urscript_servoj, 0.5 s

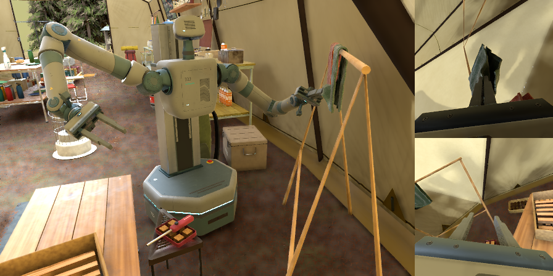R joints 17 126 -59 116 51 40 -105, 473 -549 769, 82 46 -34, 24 -82 -52, 60. L joints 1 52 5 125 -124 4 -145, 616 357 818, 84 -42 34, 54 69 -48, 3. Torso joints 350. Camera 1395 -799 1084, -78 52 -34, 57 82 -4
servoj([0.2999, 2.1921, -1.0359, 2.0226, 0.8851, 0.6937, -1.8333]) # right
rq_move(135) # right
servoj([0.0109, 0.9121, 0.0857, 2.1785, -2.1698, 0.0733, -2.5372]) # left
rq_move(249) # left
set_torso([0.350])

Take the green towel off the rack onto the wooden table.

servoj([0.2994, 2.1929, -1.0351, 2.0226, 0.8850, 0.6940, -1.8323]) # right
servoj([0.1368, 0.9501, 0.2288, 2.3185, -1.9601, 0.5651, -2.2100]) # left
rq_move(255) # left
